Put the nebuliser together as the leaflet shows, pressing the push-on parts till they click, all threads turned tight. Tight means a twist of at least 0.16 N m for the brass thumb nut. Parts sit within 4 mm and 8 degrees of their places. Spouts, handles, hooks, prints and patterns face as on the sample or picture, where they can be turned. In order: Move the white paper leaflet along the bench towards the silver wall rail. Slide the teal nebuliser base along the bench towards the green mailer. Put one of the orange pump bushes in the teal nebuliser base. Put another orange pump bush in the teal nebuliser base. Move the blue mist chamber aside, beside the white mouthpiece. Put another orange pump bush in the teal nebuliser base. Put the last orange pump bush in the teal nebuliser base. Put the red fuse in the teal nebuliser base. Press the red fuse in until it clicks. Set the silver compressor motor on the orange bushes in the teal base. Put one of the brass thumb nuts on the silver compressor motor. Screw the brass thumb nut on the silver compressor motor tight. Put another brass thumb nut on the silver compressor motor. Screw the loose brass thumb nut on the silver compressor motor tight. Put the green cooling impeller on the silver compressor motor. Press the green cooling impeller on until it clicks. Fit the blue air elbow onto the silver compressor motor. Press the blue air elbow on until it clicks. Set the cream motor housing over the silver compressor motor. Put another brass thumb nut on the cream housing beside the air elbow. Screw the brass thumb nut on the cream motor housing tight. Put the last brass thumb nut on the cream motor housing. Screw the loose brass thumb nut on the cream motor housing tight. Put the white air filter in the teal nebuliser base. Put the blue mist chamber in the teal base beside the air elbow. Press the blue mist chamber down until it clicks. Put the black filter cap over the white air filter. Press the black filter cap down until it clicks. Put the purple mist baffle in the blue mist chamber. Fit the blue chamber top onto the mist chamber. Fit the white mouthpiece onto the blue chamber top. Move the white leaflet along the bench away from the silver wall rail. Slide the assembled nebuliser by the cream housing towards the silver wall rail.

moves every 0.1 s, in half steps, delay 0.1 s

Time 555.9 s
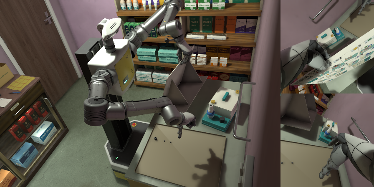C541 R521751452500600500576500565073t509490633i517611635m507547581r489543572e424667420 L531716559475595516419470550000t517457633i527444635m507444635r489454560e531654654

L501500502t494470485
L503508503501502497500t494470485
L503514503503502497500t494470485
L503514503t494470485
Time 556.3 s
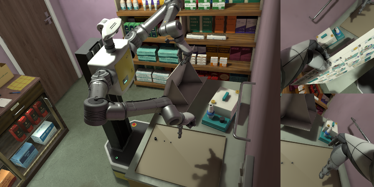C541 R521751451500600500576500565073t509490633i517611635m507547581r489543572e424667420 L532717559475595517419470551000t517457633i527444635m507444635r489454560e532655654

L501512502502500499500t494470485
L501512502502500499500t494470485
L499514503t494470485
L498514501t494470485
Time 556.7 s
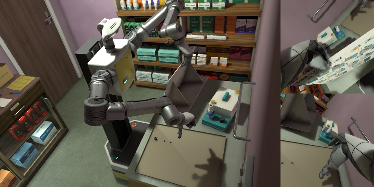C541 R521751452500600500576500565073t509490633i517611635m507547581r489543572e424667420 L533720560476595518419470551000t517457633i527444635m507444635r489454560e533656653

L498514501t494470485
L499514503t494470485
L497514503t494470485
L497512503t494470485
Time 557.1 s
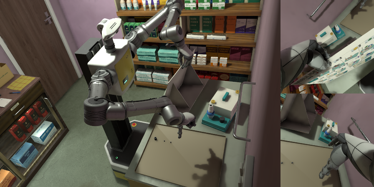C541 R521751451500600500576500565073t509490633i517611635m507547581r489543572e424667420 L533724560476595519419470550000t517457633i527444635m507444635r489454560e534658653

L504510499t494470485
L512508493t494470485
L524508485t494470485
L533510479t494470485
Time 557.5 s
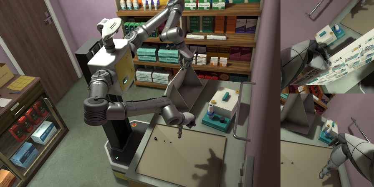C541 R521751452500600500576500565073t509490633i517611635m507547581r489543572e424666420 L533726559476595519419470551000t517457633i527444635m507444635r489454560e535660652

L538514477t494470485
L538518477t494470485
L534516481499500498500t494470485e512512476
L526514484t494470485
